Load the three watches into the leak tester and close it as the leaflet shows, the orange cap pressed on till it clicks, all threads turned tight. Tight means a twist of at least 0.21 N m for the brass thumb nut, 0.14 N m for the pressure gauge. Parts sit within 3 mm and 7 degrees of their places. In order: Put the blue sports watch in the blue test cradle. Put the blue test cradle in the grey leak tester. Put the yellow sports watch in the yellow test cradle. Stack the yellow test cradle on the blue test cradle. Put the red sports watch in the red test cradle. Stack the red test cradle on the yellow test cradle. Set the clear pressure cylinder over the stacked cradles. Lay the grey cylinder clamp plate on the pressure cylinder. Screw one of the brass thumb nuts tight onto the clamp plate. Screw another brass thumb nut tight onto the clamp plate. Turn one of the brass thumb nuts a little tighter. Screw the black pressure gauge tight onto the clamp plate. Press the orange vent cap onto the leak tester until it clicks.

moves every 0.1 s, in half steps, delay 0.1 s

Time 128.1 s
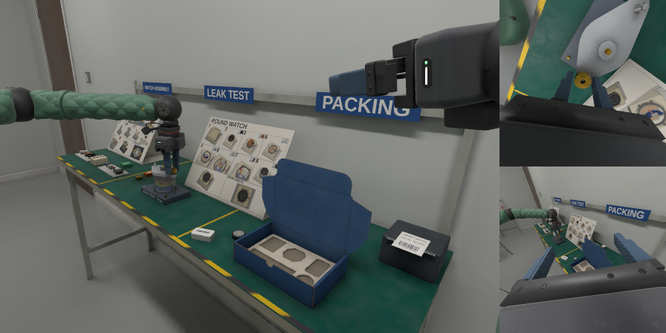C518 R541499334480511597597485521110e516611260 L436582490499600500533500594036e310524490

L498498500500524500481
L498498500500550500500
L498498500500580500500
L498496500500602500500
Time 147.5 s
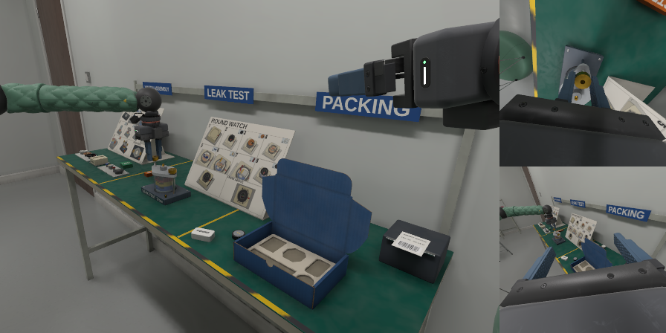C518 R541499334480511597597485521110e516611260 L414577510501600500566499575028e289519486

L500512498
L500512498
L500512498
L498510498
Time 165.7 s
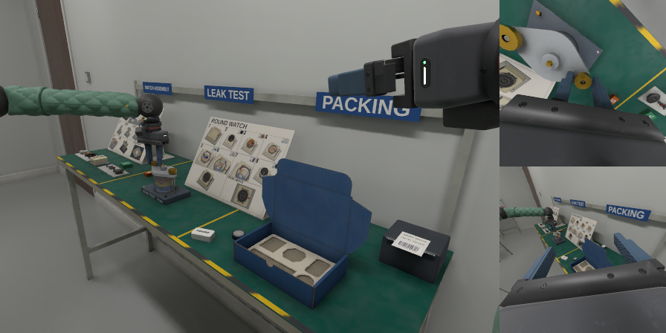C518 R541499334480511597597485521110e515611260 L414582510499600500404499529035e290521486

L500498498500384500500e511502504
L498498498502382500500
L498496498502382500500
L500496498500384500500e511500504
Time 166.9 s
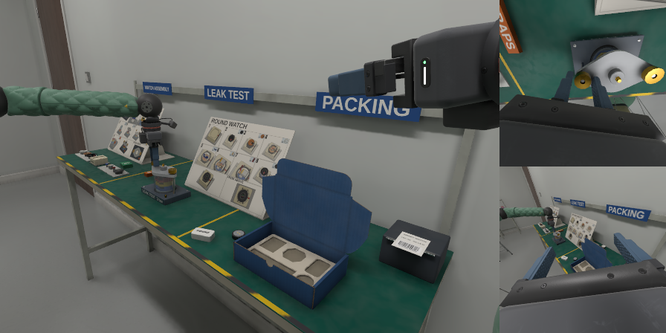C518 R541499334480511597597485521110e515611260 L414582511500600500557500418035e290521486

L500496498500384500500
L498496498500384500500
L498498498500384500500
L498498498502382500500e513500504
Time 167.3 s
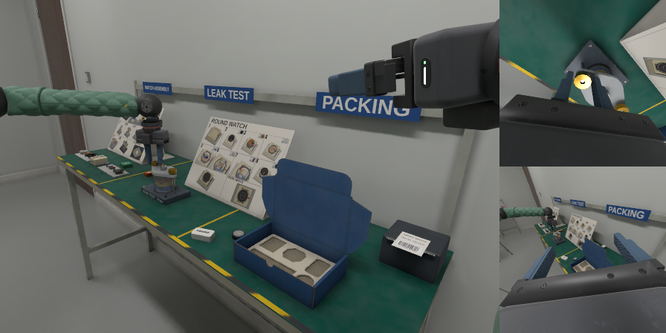C518 R541499334480511597597485521110e516611260 L414582511501600500599499485035e290521486

L498496498502382500500
L498496498500384500500
L497498496500386500500
L499498496500386500500e513502504
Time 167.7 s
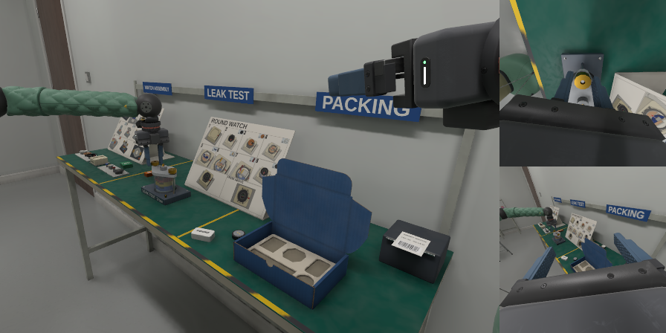C518 R541499334480511597597485521110e515611260 L414582511500600501578499563035e289521486

L500496498500382500500
L500496498500404500500
L498498498500448500500
L498496498
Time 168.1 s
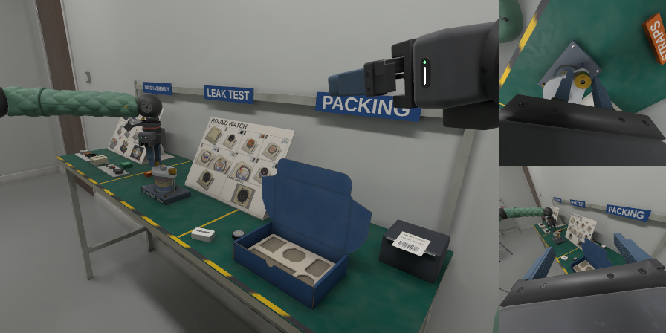C518 R541499334480511597597485521110e515611260 L414582510500600501516499599035e290521486

hold
hold
L500498498500524500481
L500498498500550500500e513498504
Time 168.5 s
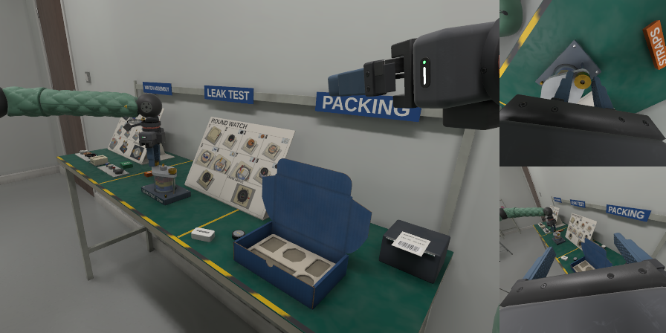C518 R541499334480511597597485521110e515611260 L414582510500600501515499599035e290522486

L500498498500580500500
L500496498500602500500
L500496498500612500500e513500504
L500496498500616500500
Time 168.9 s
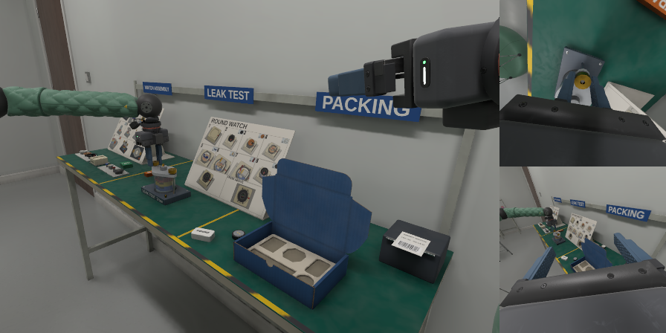C518 R541499334480511597597485521110e516611260 L414582510500600501569499573029e290521486

L500496498500618500500
L500496498500616500500e513502504
L500496498500616500500
L500496498500616500500
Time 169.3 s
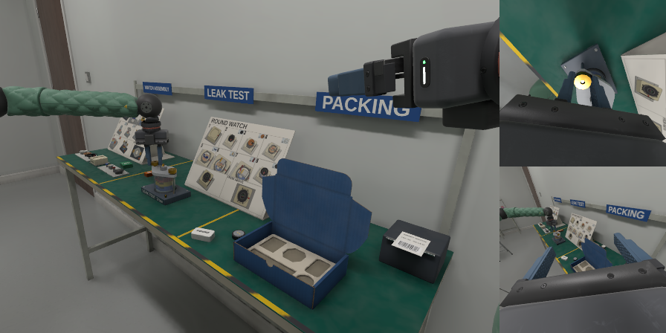C518 R541499334480511597597485521110e516611260 L414582511501600501600499499029e290521486

L500496498500618500500e513502504
L500496498500616500500
L500496498500614500500
L500496498500616500500e513502504
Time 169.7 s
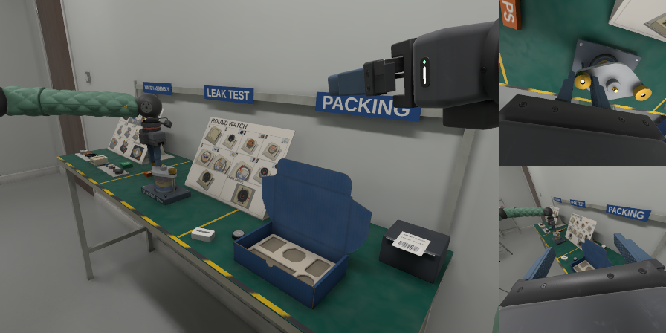C518 R541499334480511597597485521110e516611260 L414582510501600500567499426029e290521486

L500496498500618500500
L500496498500618500500
L500496498500614500500e513502504
L500496498500616500500
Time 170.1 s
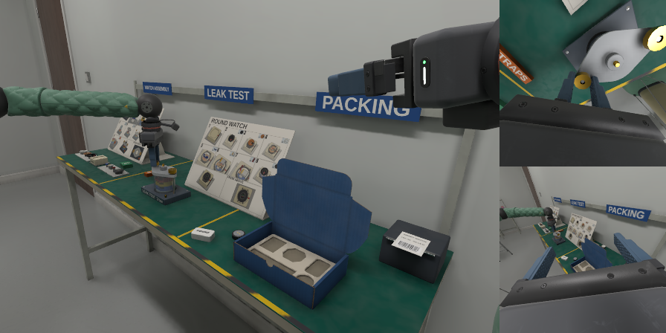C518 R541499334480511597597485521110e516611260 L415582510500600499491499400029e290521486

L500496498500616500500
L500496498500616500500e515496506
L500496498500614500500
L498496498500616500500
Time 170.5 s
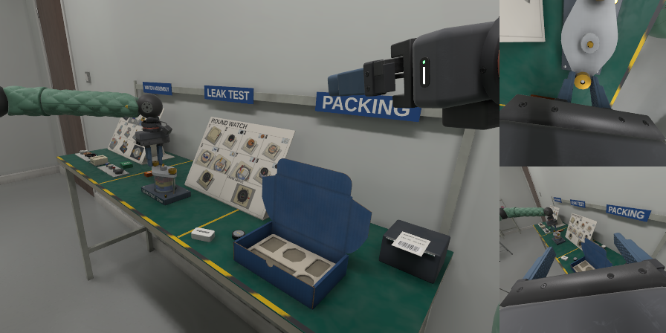C518 R541499334480511597597485521110e516611260 L414582510500600499421499439029e290521486

L498496498500616500500
L498496498500618500500e513500504
L498496498500616500500
L498496498502618500500
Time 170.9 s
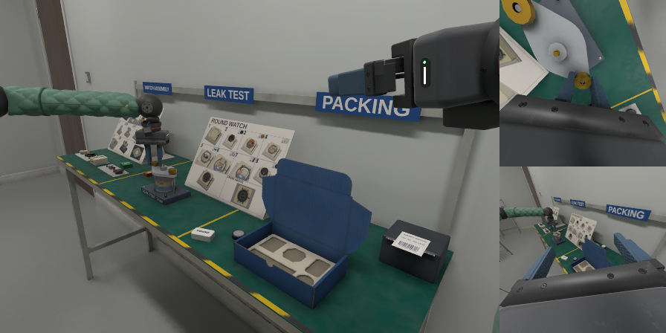C518 R541499334480511597597485521110e516611260 L414582510499600500401499517029e290521486

L498496498502616500500
L498496498500614500500e511498504
L498496498500616500500
L500496498500582500500
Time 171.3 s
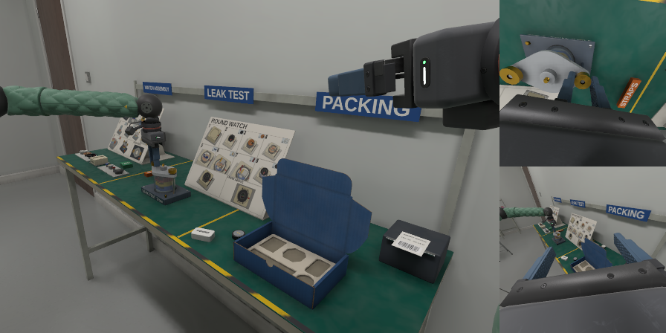C518 R541499334480511597597485521110e515611260 L414582510500600501445499583029e290521486

L500496498500540500500
hold
hold
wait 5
L500494498500476500510
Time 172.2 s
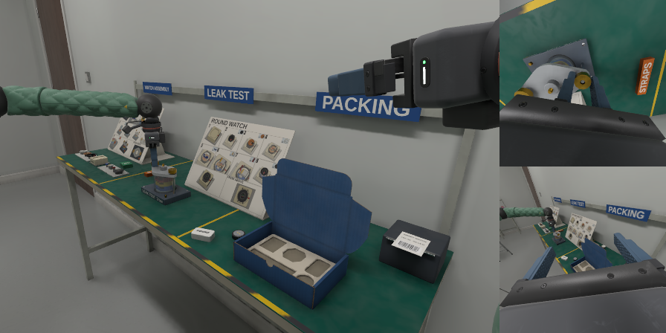C518 R541499334480511597597485521110e516611260 L414582510500600501470499595029e290521486

L499494496500450500506
L499496496500420500500e513502504
L500498498500398500500
L500498498500384500500
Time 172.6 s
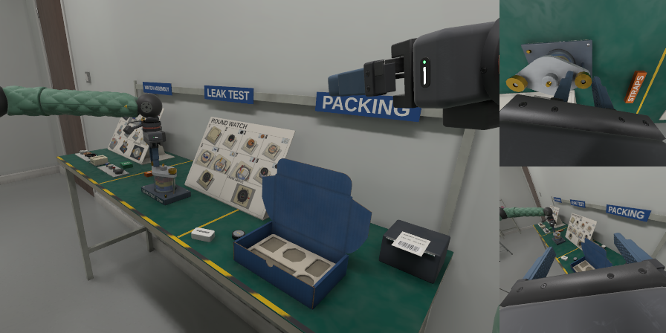C518 R541499334480511597597485521110e515611260 L414582510500600501442499581035e290521486

L500498498500384500500e515498506
L500498498500384500500
L500494500500382500500
L500498498500382500500
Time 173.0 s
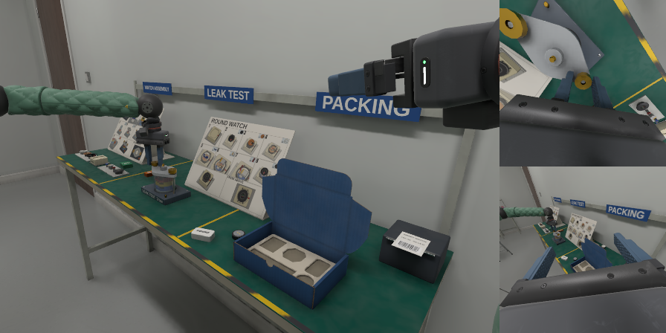C518 R541499334480511597597485521110e515611260 L415582510499600500401499513035e290520486

L500498498500384500500e513502504
L498498498500384500500
L498494500500382500500
L498496500500384500500
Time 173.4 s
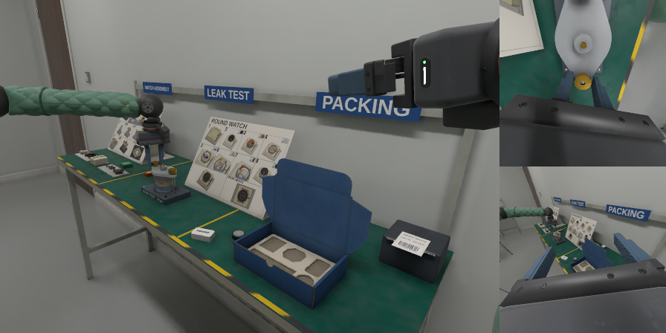C518 R541499334480511597597485521110e515611260 L415582510499600499424499435035e291521486

L500498500502384500500e513500504
L500498498502384500500
L500496498500382500500
L498496498500382500500e507500503
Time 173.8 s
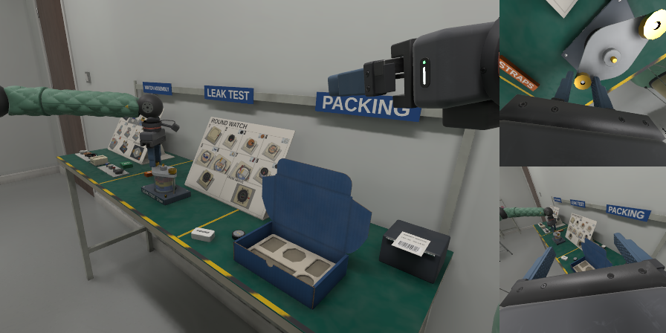C518 R541499334480511597597485521110e515611260 L415582510500600500495500400035e290521486

L498498500500384500500
L498496498502382500500
L498498498500386500500
L498496498500384500500e509504503
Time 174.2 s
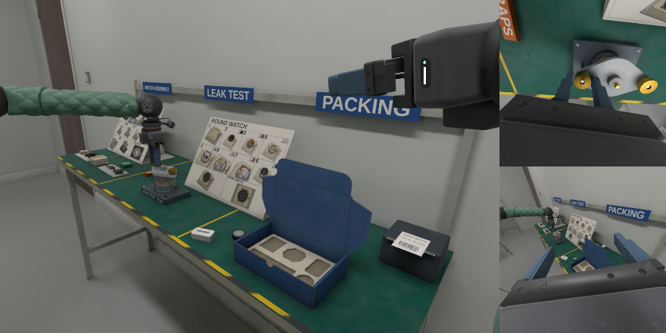C518 R541499334480511597597485521110e516611260 L415582510500600500571500429035e290521486

L498496500500382500500
L500496498502382500500e513498504
L500498498500384500500
L500496498500384500500
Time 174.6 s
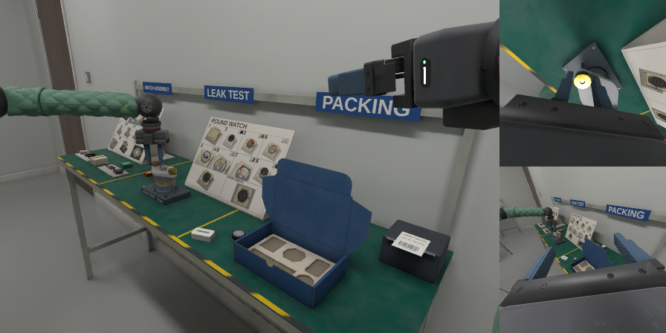C518 R541499334480511597597485521110e515611260 L414582511501600500600499504035e290521486

L498498498500380500500e513502504
L497498496500384500500
L497496496500392500500
L498498498500428500500
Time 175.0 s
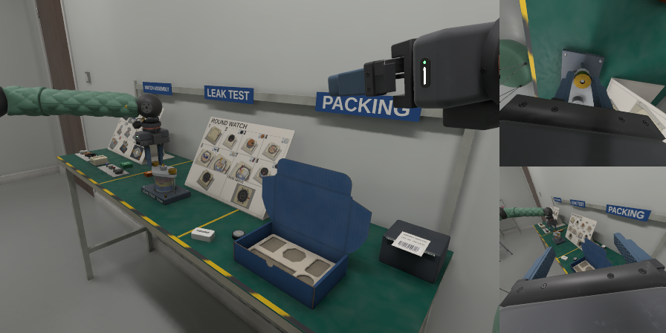C518 R541499334480511597597485521110e516611260 L414582510500600501565499576035e290521486

L500496498500472500500
L500496498
hold
L498498498500504500482
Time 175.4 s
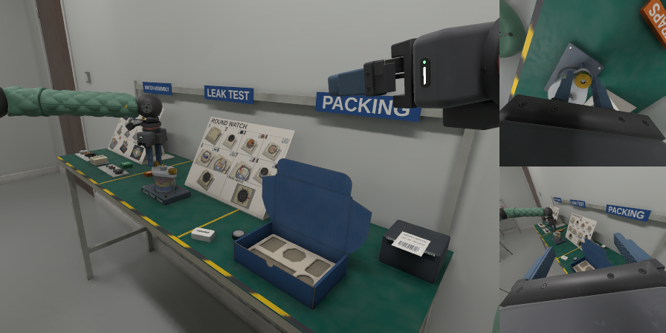C518 R541499334480511597597485521110e516611260 L414582510500600501537500593035e290521486

L498498498500524500500
L498496500500548500500
L500496500502578500500e513496504
L500496498500602500500
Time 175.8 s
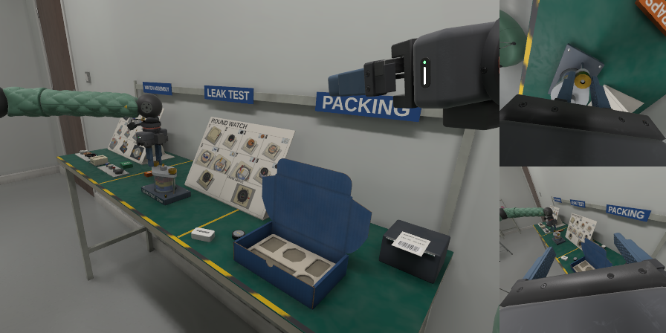C518 R541499334480511597597485521110e516611260 L414582510500600500552500585029e290522486

L500496498500616500500
L500496498500616500500
L500496498500616500500e513500504
L500496498500616500500
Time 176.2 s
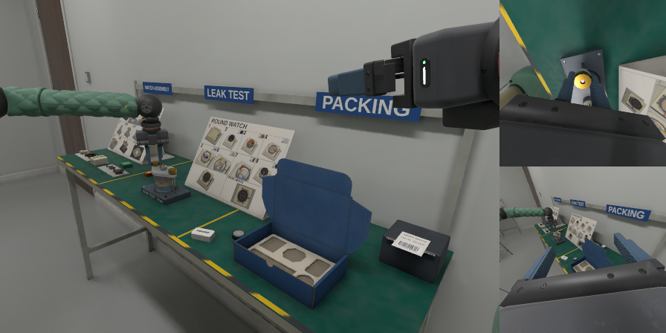C518 R541499334480511597597485521110e515611260 L414582510500600500597500526029e290522486

L500496498500616500500
L500496498500614500500e513500504
L500496498500618500500
L502496498500618500500
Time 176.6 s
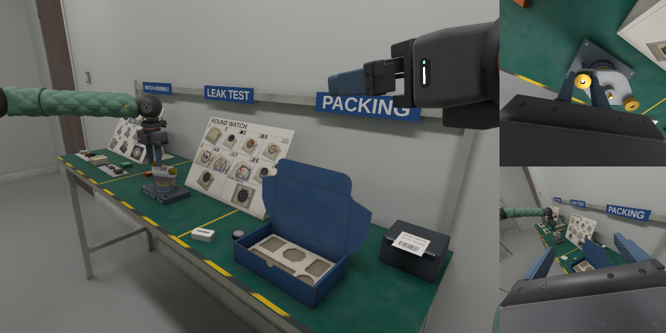C518 R541499334480511597597485521110e515611260 L414582510500600500585500447029e290521486

L502496498500618500500
L502496498500618500500e517498505
L502496498500616500500
L502496498500616500500
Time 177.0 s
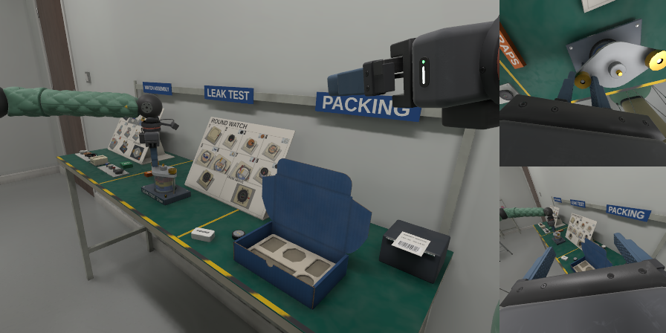C518 R540499334480511597597485521110e515611260 L414582510500600500518500402029e290521486

L502496498500618500500
L502496498500616500500e513502504
L500496498500614500500
L500496498500616500500e513498504
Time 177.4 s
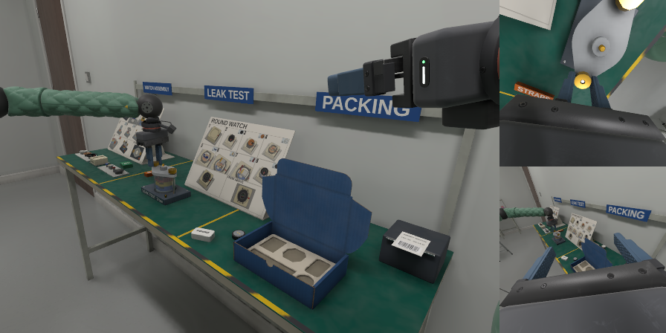C518 R540499334480511597597485521110e515611260 L414583510500600500440500420029e290521486

L499496496500616500500
L500496498500618500500
L500496500500610500500e515498506
L500496500500572500500
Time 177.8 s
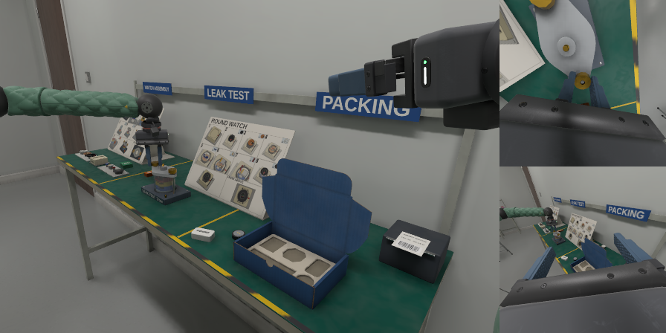C518 R541499334480511597597485521110e516611260 L414583510500600500401500489027e290521486

L500496500500530500500
hold
hold
hold
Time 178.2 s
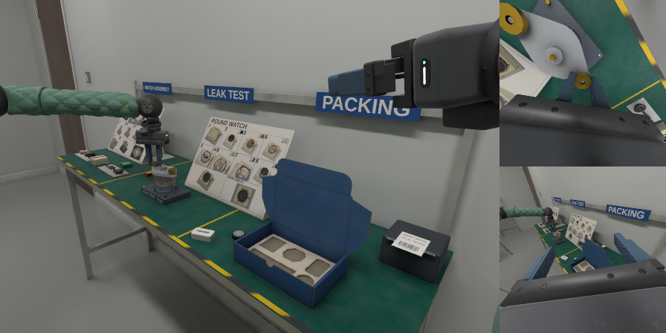C518 R541499334480511597597485521110e516611260 L414583510500600500402500519028e290520486

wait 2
L500496498500526500500
L500496498500552500500
L500496498500580500500
L500496498500596500500
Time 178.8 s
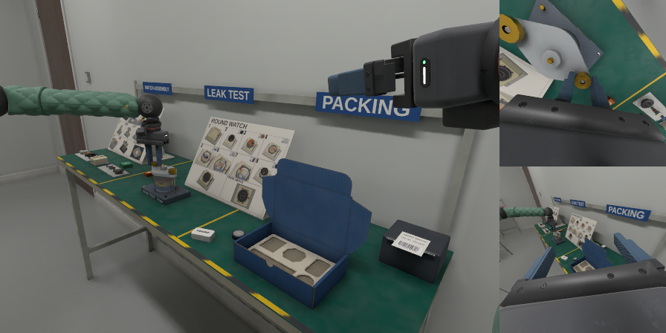C518 R541499334480511597597485521110e516611260 L414582510499600500406500535029e290520486

L500498498502604500500e513500504
L500498498502598500500
L500498498500564502500
L500496498500528502500
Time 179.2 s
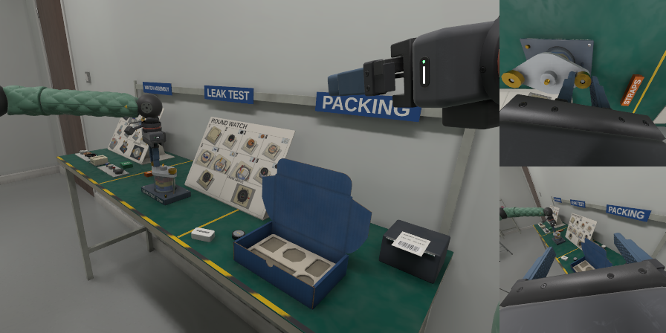C518 R541499334480511597597485521110e515611260 L414582510500600501449499586029e290520486

hold
hold
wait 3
L500496498500502500511
hold
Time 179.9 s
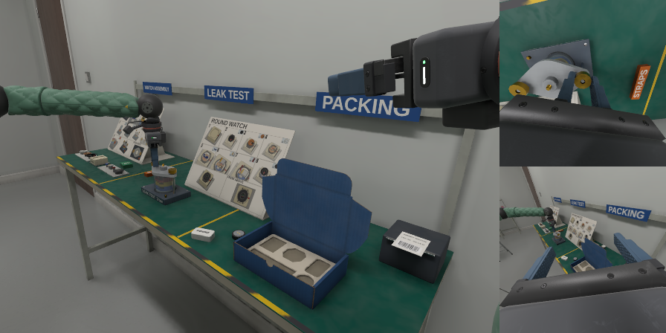C518 R541499334480511597597485521110e515611260 L414582510499600501459499591029e290520486

hold
hold
L500490498
L500474498
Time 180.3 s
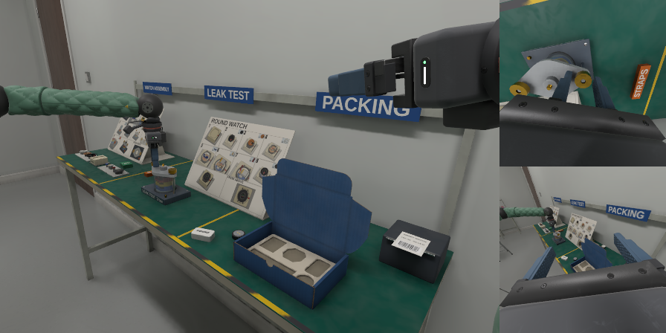C518 R541499334480511597597485521110e515611260 L415582510499600500460499591040e291520486

L501464496500482500500
L503468493500448500500
L506478489502416500500e515494504
L510482486502398500500e519490505
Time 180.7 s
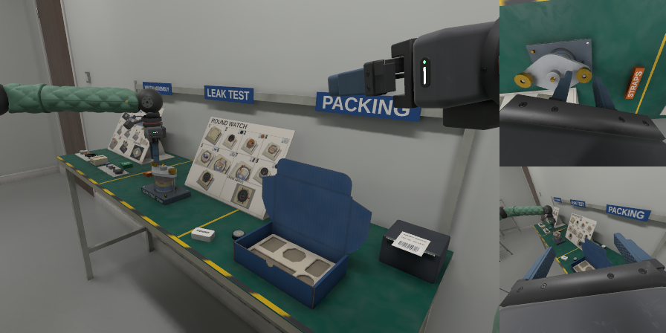C518 R541499334480511597597485521110e515611260 L415577510499600500446499584040e291519486

L514484486500394498500
L516486483500390498500
L516490483500390500500
L516492483500390500500e523500506
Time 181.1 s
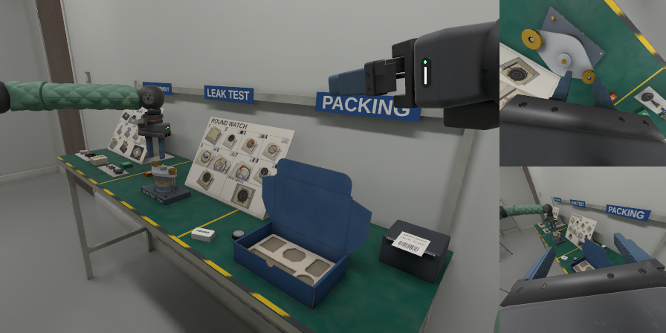C518 R541499334480511597597485521110e516611260 L418574507500600500403500525040e293518487

L515494481500388500500e525496506
L515494481500388498500e525500506
L515496481500388500500e525504506
L516496483500388500500e527498506
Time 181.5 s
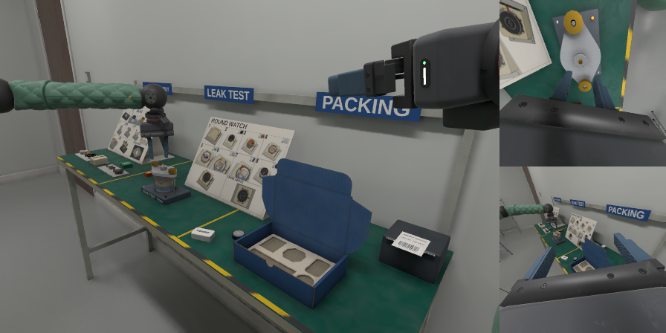C518 R541500334480511597597485521110e515611260 L421574504500600500413499450040e296517488

L516498483502390500500
L518498483502390500500
L517494481500388498500
L515498481500388498500e523498504
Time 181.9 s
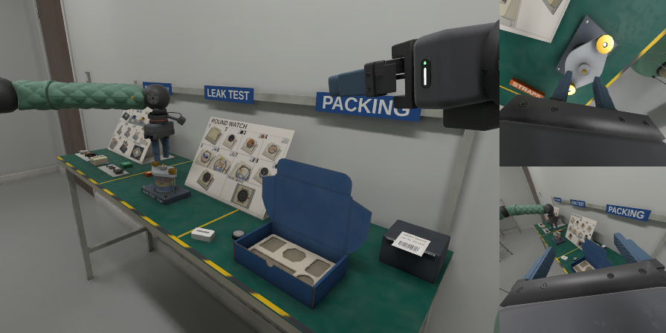C518 R541499334480511597597485521110e516611260 L425574501500600500474500403040e299517488

L514498484500388500500
L516498483500390500500
L516500483500388500500
L516502483500392500500
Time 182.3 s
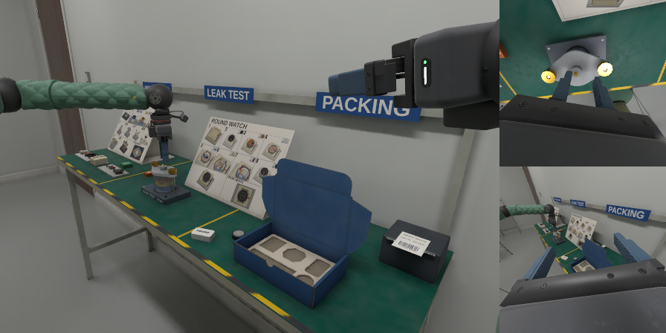C518 R541499334480511597597485521110e517611260 L428574497500600500551500414040e302517489

L516500483500390500500e529500505
L516500483500390500500e529498505
Re495500505 L514502484502390500500e527498504
L513506482500388500500e525506504
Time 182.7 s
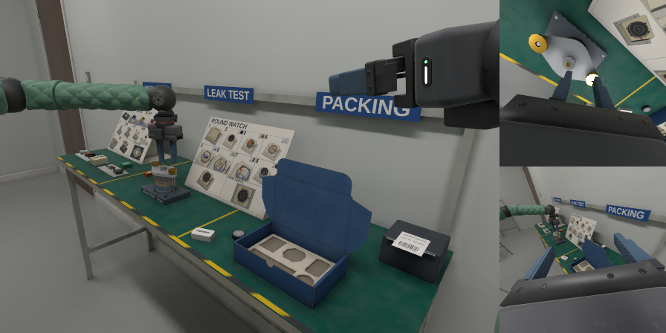C518 R541499334480511597597485521110e515611260 L432574494500600500597500475040e305516490

L514506484500390500500e525510504
L516504485500392500500e525504504
L510512486500410500500e527508504
L506518489500436500500e521508503
